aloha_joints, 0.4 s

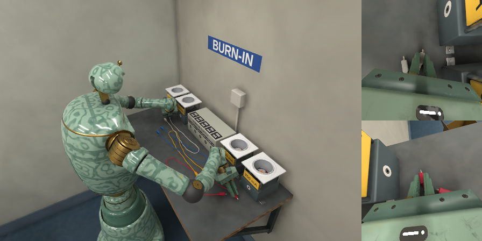R joints 59 47 -69 89 78 -135 -5, 504 -438 19, 4 -70 -71, -100 -4 -2, 12. L joints 52 38 -54 93 76 -136 -19, 525 349 18, 15 51 -84, 96 -28 0, 12. Torso joints 308. Base. Camera 2 -914 960, 36 73 -59, 88 -47 -5
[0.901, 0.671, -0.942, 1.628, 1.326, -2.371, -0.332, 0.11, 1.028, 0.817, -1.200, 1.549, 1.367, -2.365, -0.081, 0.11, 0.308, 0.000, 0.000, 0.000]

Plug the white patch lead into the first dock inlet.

[0.899, 0.726, -0.935, 1.705, 1.321, -2.336, -0.434, 0.06, 1.059, 0.816, -1.207, 1.691, 1.486, -2.525, 0.013, 0.00, 0.308, 0.000, 0.000, 0.000]
